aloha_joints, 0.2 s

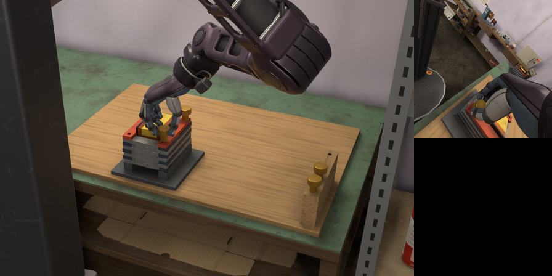R joints 16 42 -49 98 74 -59 -67, 329 -106 137, 0 0 -100, -10 99 0, 20, tips 16 20 105, 18 51 106, 3 55 105, -11 48 102, -23 49 92. Torso joints 908. Base. Camera -607 -414 700, 84 19 -51, 23 -97 1
[0.273, 0.738, -0.862, 1.719, 1.299, -1.032, -1.167, 0.25, 0.016, 0.020, 0.105, 0.018, 0.051, 0.106, 0.003, 0.055, 0.105, -0.011, 0.048, 0.102, -0.023, 0.049, 0.092, 0.908, 0.000, 0.000, 0.000]

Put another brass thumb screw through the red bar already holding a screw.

[0.248, 0.753, -0.863, 1.740, 1.288, -1.014, -1.165, 0.43, 0.013, 0.012, 0.104, 0.018, 0.065, 0.105, 0.003, 0.064, 0.105, -0.011, 0.064, 0.102, -0.023, 0.062, 0.092, 0.908, 0.000, 0.000, 0.000]
